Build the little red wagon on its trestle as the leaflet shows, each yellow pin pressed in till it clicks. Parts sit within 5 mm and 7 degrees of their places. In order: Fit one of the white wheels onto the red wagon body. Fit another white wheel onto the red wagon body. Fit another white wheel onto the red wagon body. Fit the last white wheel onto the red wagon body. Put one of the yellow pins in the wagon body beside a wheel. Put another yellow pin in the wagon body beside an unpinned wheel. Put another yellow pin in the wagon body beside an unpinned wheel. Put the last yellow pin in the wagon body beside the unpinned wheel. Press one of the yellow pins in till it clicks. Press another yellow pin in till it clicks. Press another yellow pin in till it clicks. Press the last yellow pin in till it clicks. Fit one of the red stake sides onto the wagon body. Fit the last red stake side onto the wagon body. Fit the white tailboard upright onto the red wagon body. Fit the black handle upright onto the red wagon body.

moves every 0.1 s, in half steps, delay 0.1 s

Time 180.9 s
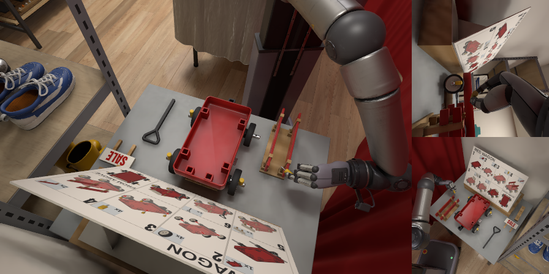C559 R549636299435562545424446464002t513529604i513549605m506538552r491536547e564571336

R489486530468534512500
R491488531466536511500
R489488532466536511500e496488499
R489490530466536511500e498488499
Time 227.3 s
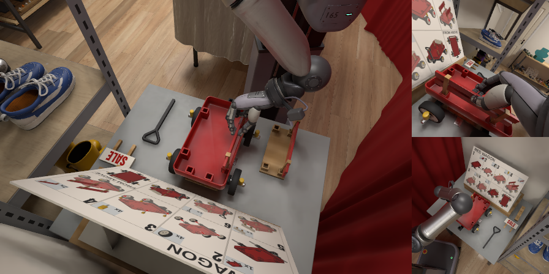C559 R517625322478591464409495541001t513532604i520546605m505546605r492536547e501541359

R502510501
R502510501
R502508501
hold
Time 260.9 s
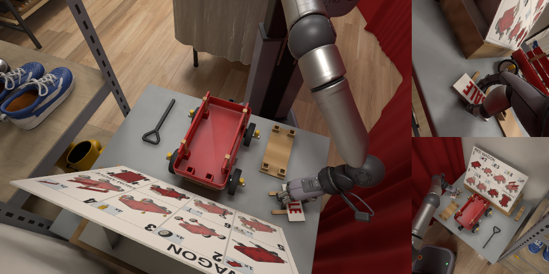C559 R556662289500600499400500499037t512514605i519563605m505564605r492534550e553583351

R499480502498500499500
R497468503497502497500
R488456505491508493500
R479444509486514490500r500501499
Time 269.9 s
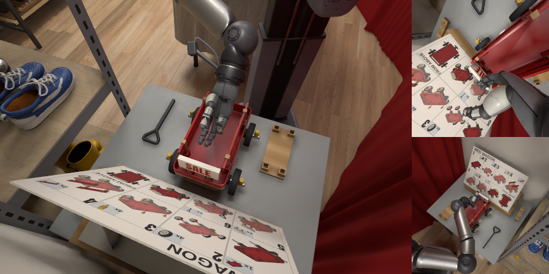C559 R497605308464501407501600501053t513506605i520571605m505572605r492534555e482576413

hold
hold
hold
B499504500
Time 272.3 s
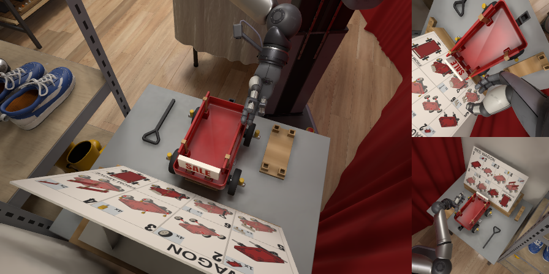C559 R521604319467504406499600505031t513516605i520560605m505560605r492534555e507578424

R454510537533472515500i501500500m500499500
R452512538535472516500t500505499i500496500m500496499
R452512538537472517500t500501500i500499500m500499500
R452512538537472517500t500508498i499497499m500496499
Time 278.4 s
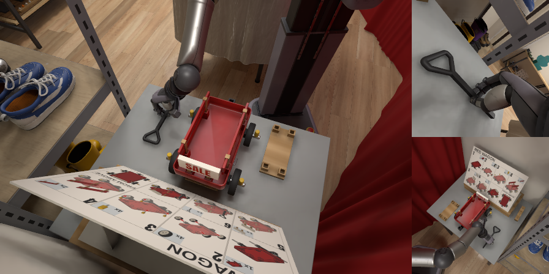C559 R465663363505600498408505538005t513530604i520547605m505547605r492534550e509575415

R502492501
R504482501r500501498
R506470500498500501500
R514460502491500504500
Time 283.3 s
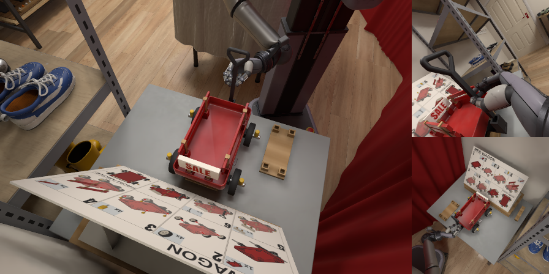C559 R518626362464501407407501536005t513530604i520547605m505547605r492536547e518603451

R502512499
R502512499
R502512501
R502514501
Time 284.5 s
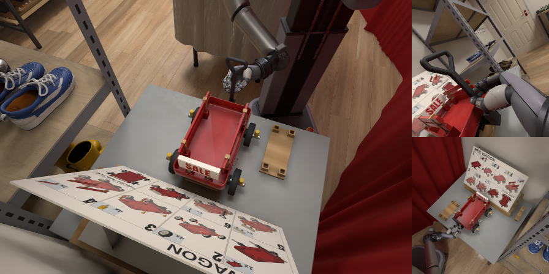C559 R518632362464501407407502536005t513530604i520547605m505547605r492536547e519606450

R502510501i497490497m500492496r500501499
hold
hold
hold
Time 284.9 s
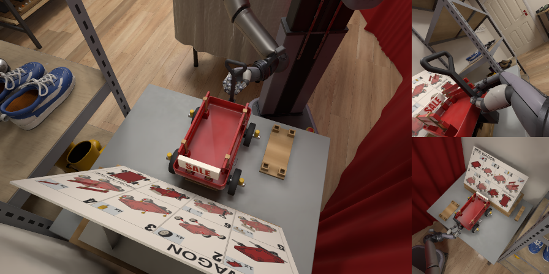C559 R518634362464501407407502536005t513530604i519547606m506547605r492537547e520607450

Rt500508498i500495498m499496498
Rt500501500i501500500m499500500
Rt500499500i500502500m500502500
Rt500498500i500503500m501503500
Rt500497500i500504500m501504500
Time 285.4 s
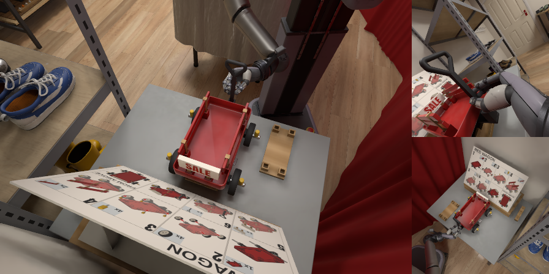C559 R518634362464501407407502536008t513528605i520548606m505549605r492537546e520607450

Rt500497500i499503500m500503500
Rt500499500i499504500m500503500r500499503
Ri500502500m499502500r500498505
Rr500498506
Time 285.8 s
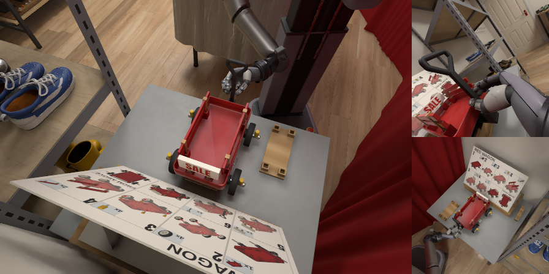C559 R518634362464501407407502536015t513525604i519552606m506553605r492536547e520607450

Rr500499505
R503500503t500497500i500503500m500502500r500499504e504502507
R506500508
R509500519m500502500
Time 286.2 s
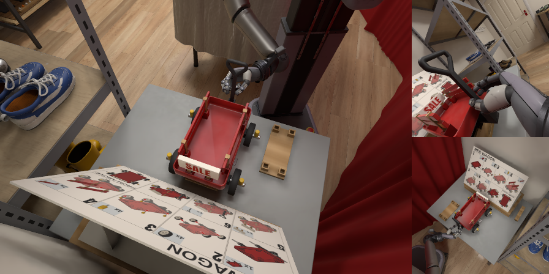C559 R518634362464501407407502536017t513525604i519554606m505554605r492534554e520607450

R512498532
R512498547t500493500i501507500m500507500
R504498559t500490500i501509500m500510500
R498498568m500508500
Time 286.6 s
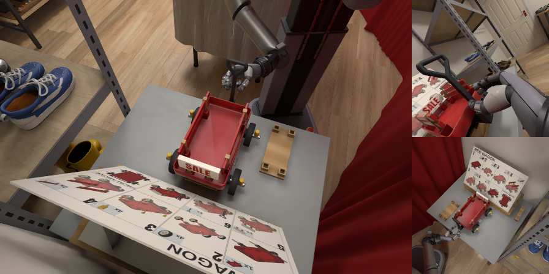C559 R520634367464501407407502536024t512521605i520558606m505558605r492534555e520605453

R490498574
R485498575e499446548
R483500574
R485500567
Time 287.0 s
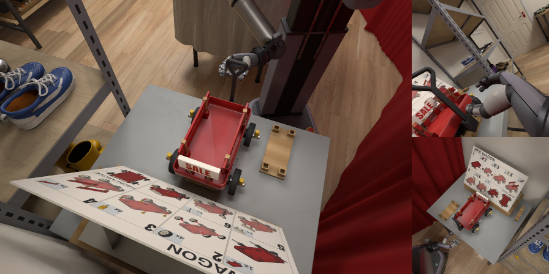C559 R518634379464501407407502536040t512513604i520565606m505566605r492534555e519597460

R488498551
R493498531
R498498516
hold
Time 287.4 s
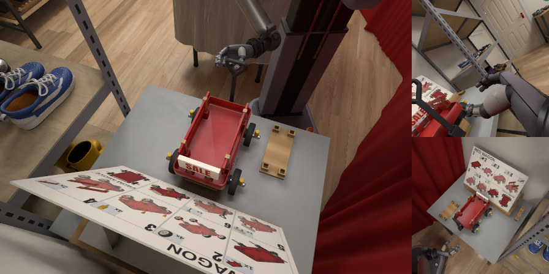C559 R516634389464501407407502536040t512513604i520565606m505566605r492534555e519590466

hold
hold
hold
hold
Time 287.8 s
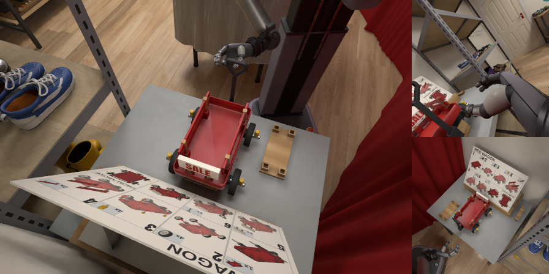C559 R515634390464501407407502536040t512513604i520565606m505566605r492534555e520589466

hold
hold
hold
hold
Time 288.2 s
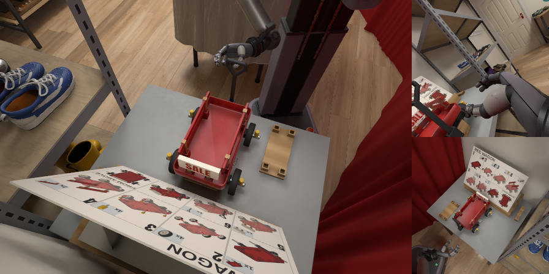C559 R515634390464501407407502536040t512513604i520565606m505566605r492534555e520589466

hold
hold
hold
hold
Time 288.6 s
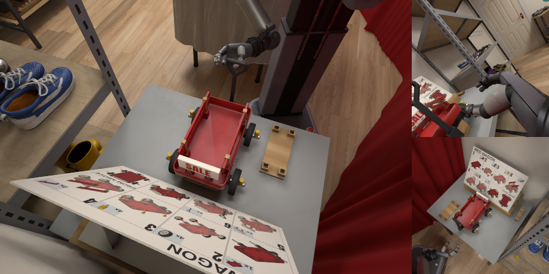C559 R515634390464501407407502536040t512513604i520565606m505566605r492534555e520589466

done
